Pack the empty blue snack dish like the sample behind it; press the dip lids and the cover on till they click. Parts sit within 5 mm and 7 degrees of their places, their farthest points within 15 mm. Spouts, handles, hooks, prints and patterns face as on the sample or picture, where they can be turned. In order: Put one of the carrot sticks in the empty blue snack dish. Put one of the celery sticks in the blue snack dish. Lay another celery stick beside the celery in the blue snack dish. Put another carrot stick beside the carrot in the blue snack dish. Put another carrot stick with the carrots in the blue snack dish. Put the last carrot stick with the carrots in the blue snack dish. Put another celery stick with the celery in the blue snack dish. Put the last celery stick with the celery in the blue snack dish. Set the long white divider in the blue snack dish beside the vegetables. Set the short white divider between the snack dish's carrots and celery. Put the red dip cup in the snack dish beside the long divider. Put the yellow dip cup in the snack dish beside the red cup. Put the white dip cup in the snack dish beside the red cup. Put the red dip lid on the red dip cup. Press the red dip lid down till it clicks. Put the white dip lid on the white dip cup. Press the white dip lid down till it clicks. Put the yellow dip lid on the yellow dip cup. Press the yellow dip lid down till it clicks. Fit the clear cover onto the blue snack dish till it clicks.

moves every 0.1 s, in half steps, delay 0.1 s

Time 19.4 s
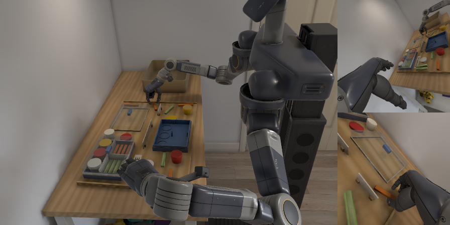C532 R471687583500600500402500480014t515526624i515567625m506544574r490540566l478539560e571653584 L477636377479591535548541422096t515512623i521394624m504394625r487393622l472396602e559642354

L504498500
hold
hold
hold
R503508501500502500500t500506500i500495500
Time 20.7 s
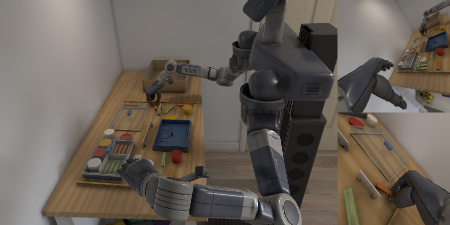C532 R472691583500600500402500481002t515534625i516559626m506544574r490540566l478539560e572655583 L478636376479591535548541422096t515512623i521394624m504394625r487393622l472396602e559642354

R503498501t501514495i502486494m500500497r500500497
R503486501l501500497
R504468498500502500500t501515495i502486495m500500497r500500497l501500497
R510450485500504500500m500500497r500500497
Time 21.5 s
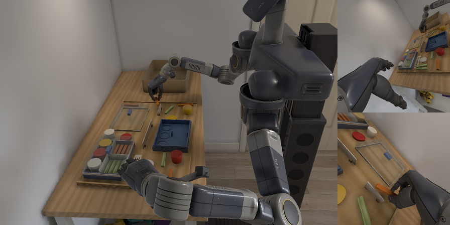C532 R477678573500600500401500487001t515535624i516558626m506544568r490540560l479539554e574653585 L478636377479591535548541422096t515512623i521394624m504394625r487393622l472396602e559642354

R552498414500514500500e523530474
R550500415499514498500e517530473
R550500415499514498500m500500497r499501498l500501499e510530472
R550500415499514498500e505530470
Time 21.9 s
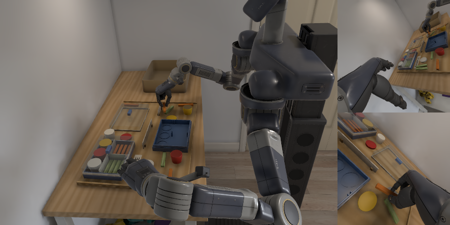C532 R488678554500600500400500498001t515535624i516558626m506544566r490541558l479540553e580660579 L478636376479591535548541422096t515512623i521394624m504394625r487393622l472396602e559642354

R550500415500514500500e498528471
R550500415500514500500m500501499r500502499l500501499e491526471
R550500415499514498500e484524470
R548502420499512498500e480522470
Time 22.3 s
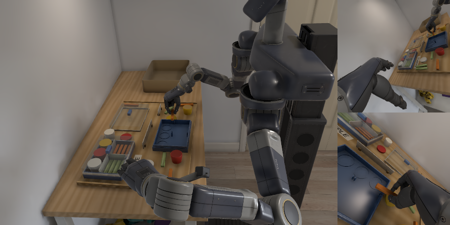C532 R499678535499600500400499509001t515535624i516558626m507545563r490542556l478541551e580667572 L478636376479591535548541422096t515512623i521394624m504394625r487393622l472396602e559642354

R542506430500508500500
R527516456500504500500
R513524482499502498500
R504518495
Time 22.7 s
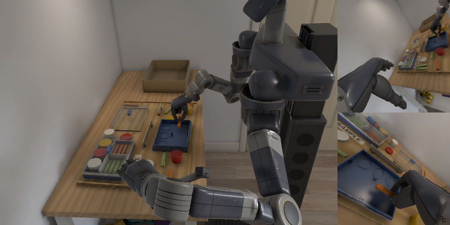C532 R506680522500600500401500515001t515535624i516558626m507545563r490543556l478542551e578671566 L477636376479591535548541422096t515512623i521394624m504394625r487393622l472396602e559642354

hold
hold
hold
R502518504497504499500
R503536505495506498500
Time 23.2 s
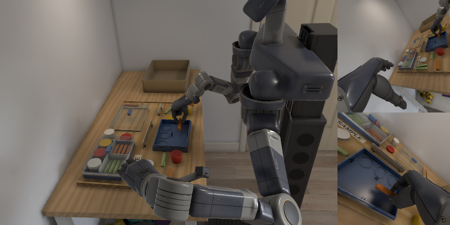C532 R506682522500600500401500515001t515535624i516558626m507545563r490543556l478542551e579671566 L477636376479591535548541422096t515512623i521394624m504394625r487393622l472396602e559642354

R503534505
R502526504
R501514502
hold
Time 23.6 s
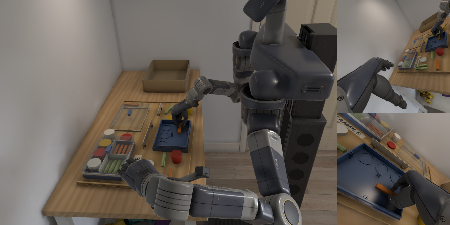C532 R506689522501600498402501517001t515535624i516558626m507545563r490543556l478542551e585671567 L478636376479591535548541422096t515512623i521394624m504394625r487393622l472396602e559642354

R503500501
hold
Rt502511497i502489496
Rt501504499i501496499
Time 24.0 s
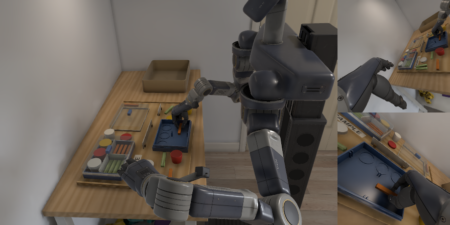C532 R506689522501600498402501518001t515535624i516558626m507545563r490543556l478542551e585670567 L477636376479591535548541422096t515512623i521394624m504394625r487393622l472396602e559642354

R501498502500502500500t500499500i500501500
R501498502499502498500t500498500i500502500
R500498500499500494500t500497500i499503500
R496494493498500483500t500496500i499504500
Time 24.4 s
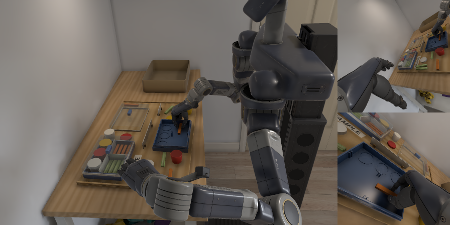C532 R506689522502600497402502518004t515533624i516559626m507545563r490543556l478542551e585671566 L477636376479591535548541422096t515512623i521394624m504394625r487393622l472396602e559642354

R493492483497500472500t500488500i499512500m500498503r500498504l500498504
R497494486494498467500t500490500m500499504r500499504l500499503
R504496495494500467500m500500506r500498507l501498506
R505494502495500469500m500500506l501500503
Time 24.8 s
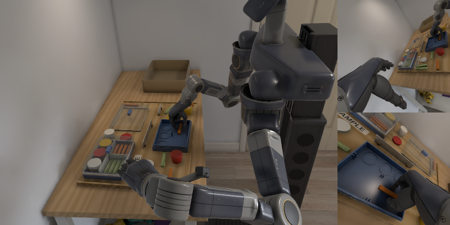C532 R506688519521598495404521517018t515524624i515569626m507544565r490541559l478540554e572674561 L477636376479591535548541422096t515512623i521394624m504394625r487393622l472396602e559642354

R505494502495500469500m500500506r500500504l500500503 L504496503
R510494502494500467500m500499504r500500502l500500502e447472519
R515494499495500469500m500500503r500500502e457470525
R524496498497500481500e482478521
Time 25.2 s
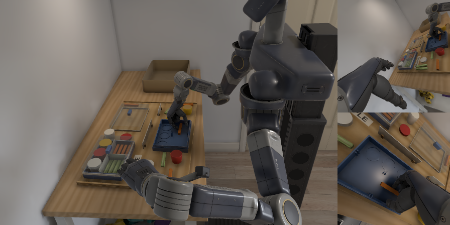C532 R508687519544589491412545516022t515521624i515572626m507544572r490541564l478540557e559669563 L477636376479591535548541422096t515512623i521394624m504394625r487393622l472396602e559642354

R532498497r500500502l501500501e506488520
R532500497e514492518
R526498498e510492515
R514486501l500499501e494482519
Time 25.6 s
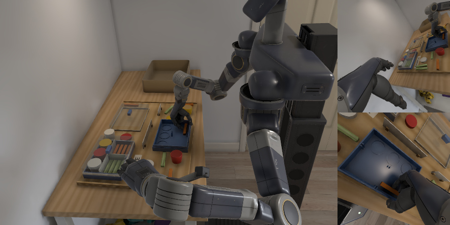C532 R514686518552585490416553515022t515521624i515572626m507544574r490541566l479540559e559666568 L477636376479591535548541422096t515512623i521394624m504394625r487393622l472396602e559642354

R505476502e479472525
R503470501e473464526
R501470502e474464523
R501482502e484478513
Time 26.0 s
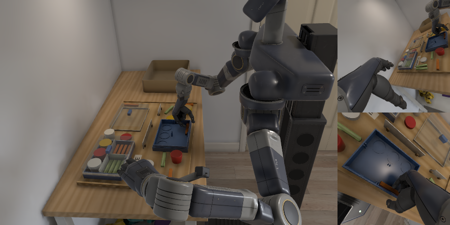C532 R516682518551585490416552515022t515521624i515572626m507544574r490541566l479539560e556660573 L477636376479591535548541422096t515512623i521394624m504394625r487393622l472396602e559642354

R503494501500500500500e495492503
hold
hold
hold
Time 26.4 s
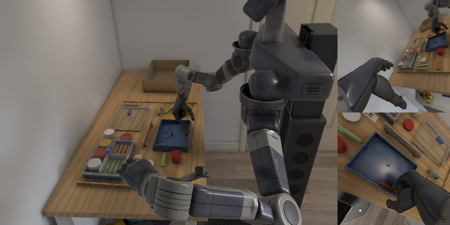C532 R516679518552585490416553515022t515521624i515572626m507544574r490541566l479539560e554657574 L477636376479591535548541422096t515512623i521394624m504394625r487393622l472396602e559641354

hold
R498486496t500503500i500495499e482482509
R494474485502500504500t501512498i502486497m500500499r500500498l500501498e460460514
R479478457505498509500t501504499i501494499m500500501r500499500l500501500e431440507
R466490427509496513500t501513497i502488497m500500498r500500498l500501498e402420491
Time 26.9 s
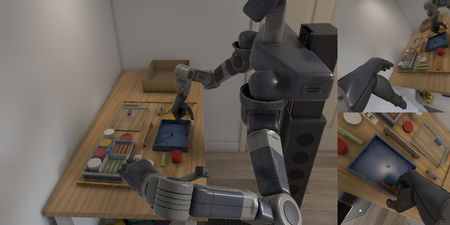C532 R515677516551586491416552516016t515525624i515567625m507544574r490541566l479539560e550653576 L477636376479591535548541422096t515512623i521394624m504394625r487393622l472396602e559642354

R458496412512494518500t500496501i499506501m499500501r500500501l501500501e387410467
R456496405513494520500e389406444
R458496404515494524500t499493502e397410421
R456498405514492526500e416434402
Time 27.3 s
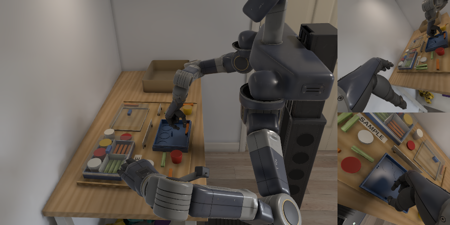C532 R505675498540592501409539516011t516528624i516565624m506544574r490540566l479539559e526634569 L477636376479591535548541422096t515512623i521394624m504394625r487393622l472396602e559642354

R456498405514492526500e436462392
R457498407516492526500e450474384
R459500406515492524500e463478384
R458506409512494523500e477482388
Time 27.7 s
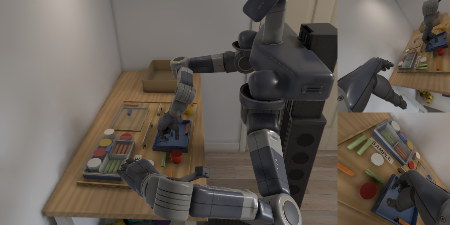C532 R494675477521597514403519514016t515525625i516568625m506544574r490540566l479539560e510623545 L477636376479591535548541422096t515512623i521394624m504394625r487393622l472396602e559642354

R467530425511494521500
R475552445509494518500
R488554473507496512500
R499542494
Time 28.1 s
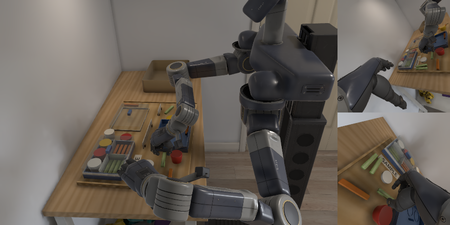C532 R486682460505597524401503511016t515525625i516568625m506544574r490540566l479539560e507622523 L477636376479591535548541422096t515512623i521394624m504394625r487393622l472396602e559642354

R503522501
hold
hold
hold
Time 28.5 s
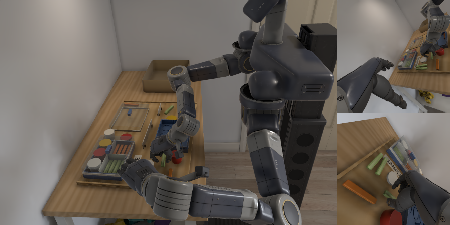C532 R485687459503597526401500510016t515525625i516568625m506544574r490540566l479539560e508625521 L477636376479591535548541422096t515512623i521394624m504394625r487393622l472396602e559642354

R505502504501498502500
R508504507
R507508505
R504512503
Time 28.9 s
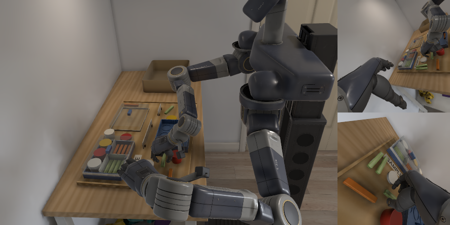C532 R486688459502597526400500509016t515525625i516568625m506544574r490540566l479539560e508625521 L477636376479591535548541422096t515512623i521394624m504394625r487393622l472396602e559642354

R501514502
R501510502
hold
R504500503
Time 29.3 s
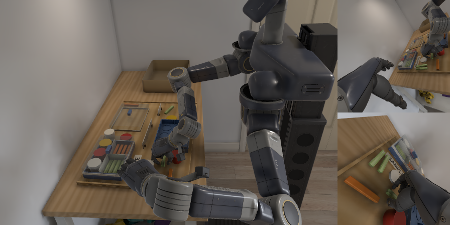C532 R486691459502597526400500509016t515525625i516568625m506544574r490540566l479539560e508627521 L477636376479591535548541422096t515512623i521394624m504394625r487393622l472396602e559642354

hold
R501500502
hold
Rt500506500i499498501
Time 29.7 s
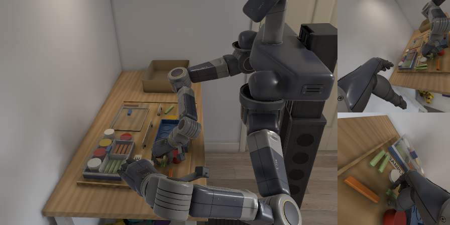C532 R486691460502597526400500509016t515525625i516568625m506544574r490540566l479539560e508627521 L477636376479591535548541422096t515512623i521394624m504394625r487393622l472396602e559642354

Ri499497501
Rt500506500i500496500
Rt500505500i501493500
Rt500505500i501493500
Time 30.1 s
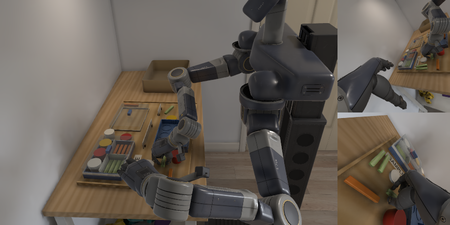C532 R486691460502597526400500509009t515531625i515565626m506544574r490540566l479539560e509627521 L477636376479591535548541422096t515512623i521394624m504394625r487393622l472396602e559642354

Rt500505500
Rt500501499i500498499
Rt501506498i501493498m500500499r500500499l500500499
Rt501511496i502488496m501500497r500500497l500500497
Rt501515495i502485495
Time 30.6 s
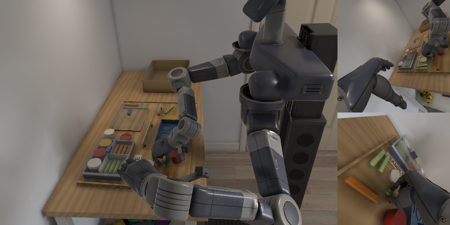C532 R486691460502597526400500509004t515533624i516561626m506544574r490540566l479539560e508627521 L477636376479591535548541422096t515512623i521394624m504394625r487393622l472396602e559642354

R503496501m500500497r500500497
R503484501m500500497r500500497l501500498e497488499
R504470503m500500497l501501498e495478503
R508452511m500500497r500500497l501501498
